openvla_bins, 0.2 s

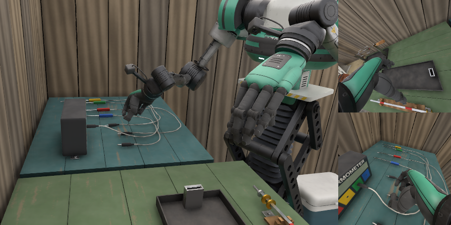R -158 22 1004, -51 85 14, -27 -31 91, 12, tips 17 28 106, 18 66 108, 6 44 74, -10 40 66, -21 39 60. L 151 25 518, -7 94 33, 76 -16 63, 96, tips 15 12 123, 21 -106 124, 4 -106 125, -13 -107 122, -28 -104 102. Base. Camera 422, 7 -94 -33

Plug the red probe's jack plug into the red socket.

142 138 139 129 127 128 30 128 128 128 128 128 128 128 128 128 128 128 128 128 128 128 128 128 128 128 128 128 255 128 128 128 128 128 128 128 128 128 128 128 128 128 128 128 128 128 128
